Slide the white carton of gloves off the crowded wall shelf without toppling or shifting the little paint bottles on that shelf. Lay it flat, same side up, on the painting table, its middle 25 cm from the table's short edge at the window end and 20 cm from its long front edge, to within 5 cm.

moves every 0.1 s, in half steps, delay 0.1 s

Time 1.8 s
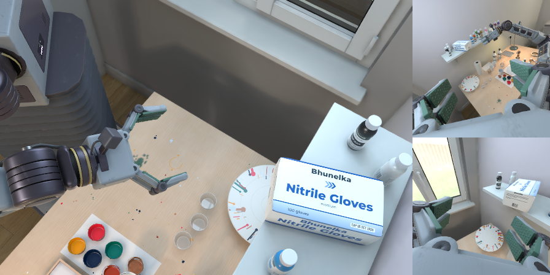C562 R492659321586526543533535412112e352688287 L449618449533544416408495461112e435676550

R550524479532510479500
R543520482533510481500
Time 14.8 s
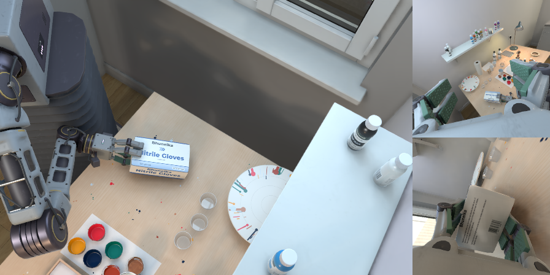C562 R453799383597523489477597501090e407739301 L448618449533544416408495461112e435676550

R515506499502496521500
R519510497504494529500
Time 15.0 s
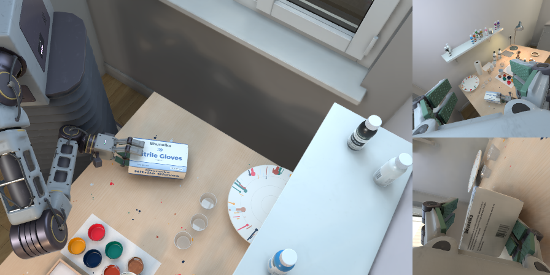C562 R455801383595530491470595501106e407737299 L449618449533544416408495461112e435676550

R517510498503492532500
R512512498503492532500
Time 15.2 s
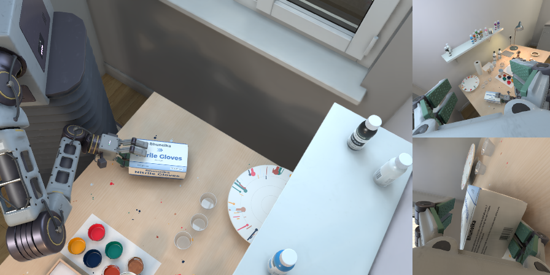C562 R456802382591541494459591501106e407732297 L448618449533544416408495461112e435676550

R509512500505494531500e508458480
R507510501506496533500
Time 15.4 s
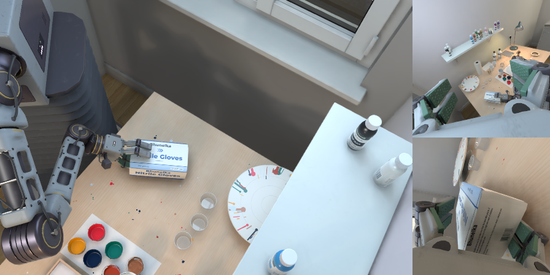C562 R458804382586551496449586502106e407728295 L448618449533544416408495461112e435676550

R500510500503498532500
R494510501501498531500
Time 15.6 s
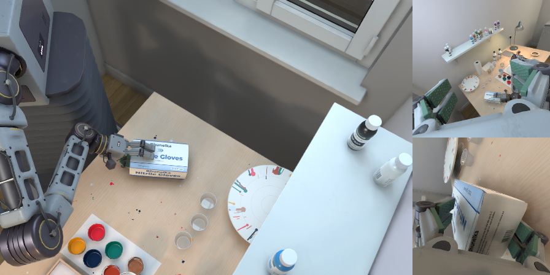C562 R458805382579561498439579502105e408725294 L449618449533544416408495461112e435676550

R485508501501500529500
R480506501501500524500
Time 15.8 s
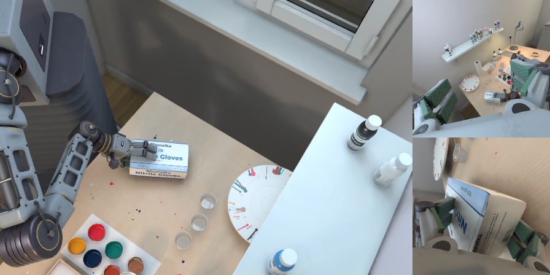C562 R458805383573568498432574502106e408723293 L449618449533544416408495461112e435676550

R480508501502500521500
R485506501500500518505
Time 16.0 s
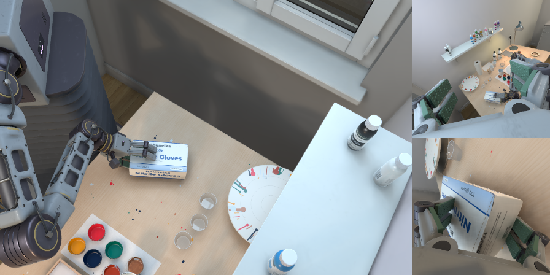C562 R456806383569572499428569502107e408722293 L448618449533544416408495461112e435676550

R487506500500500513500
R489504501499500512500
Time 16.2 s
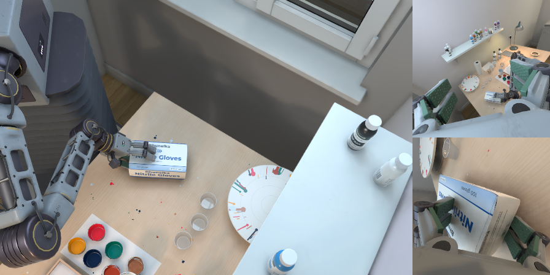C562 R456807383567574498426567502112e408722293 L448618449533544416408495461112e435676550

R488502499500500509500
R488500499500500509500
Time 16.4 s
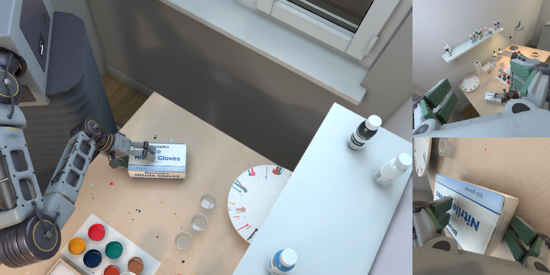C562 R455807383564577498424564502112e408722292 L449618449533544416408495461112e435676550

R487502500500500509500
R488500502501500506500
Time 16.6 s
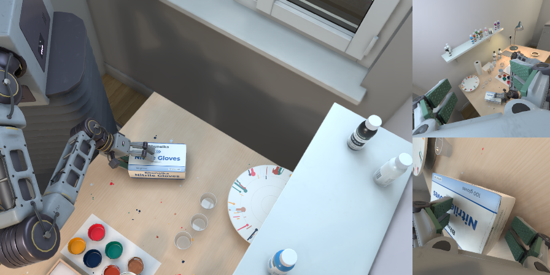C562 R453807383562579499421562502112e408721292 L448618449533544416408495461112e435676550

hold
R496498500
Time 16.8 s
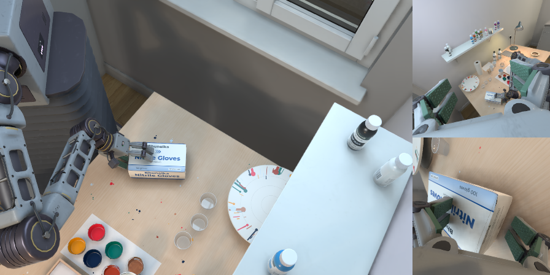C562 R453808383561579499421561502112e408721292 L448618449533544416408495461112e435676550

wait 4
R499498498
R499500498
hold
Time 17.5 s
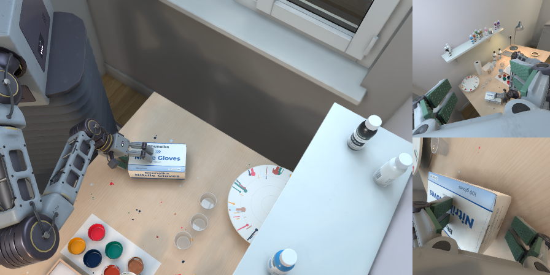C562 R453808382561580499420561502112e408721292 L448618449533544416408495461112e435676550

hold
R495498496499498498500
R491496491499496494500
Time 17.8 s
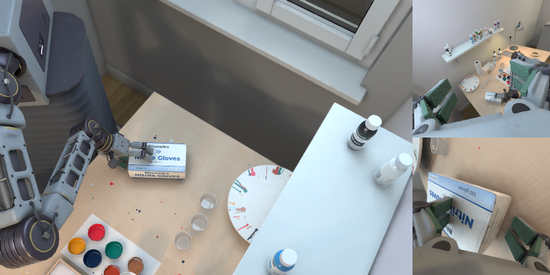C562 R453808382561580499420561502112e407720292 L448618449533544416408495461112e435676550

R483492480500494487500
R477486469501492479500
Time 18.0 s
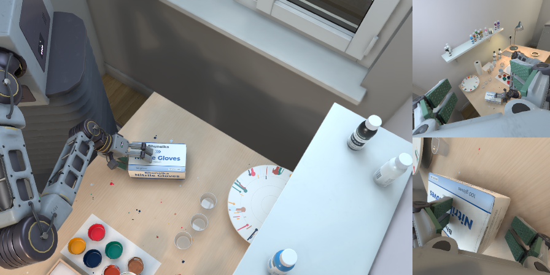C562 R452807381563578500422563501112e405719290 L449618449533544416408495461112e435676550

R470480450500488475500
R468476438500486473500
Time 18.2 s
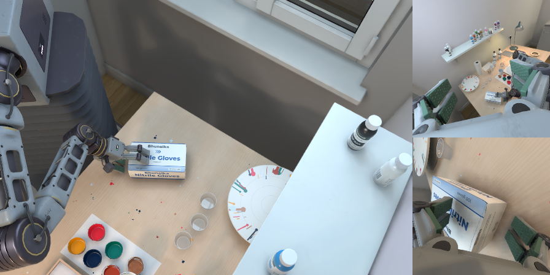C562 R449806377569573502427569499112e400713288 L449618449533544416408495461112e435676550

R468474426500486475500
R472474424501488477500
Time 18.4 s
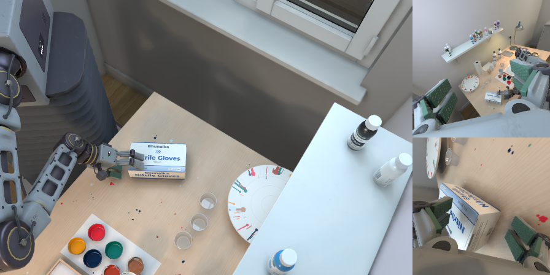C562 R446803370575566506434575496112e393705285 L448618449533544416408495461112e435676550

R474476428501490479500
R479478439501492481500
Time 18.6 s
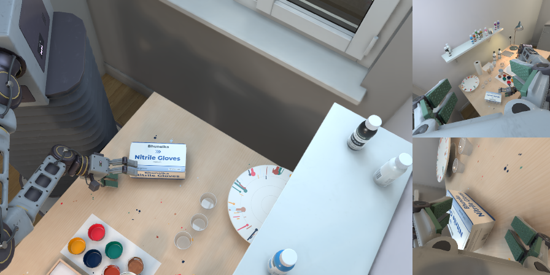C562 R443801362580560509440580494112e388696283 L448618449533544416408495461112e435676550

R487484453500494487500
R492490472500496491500
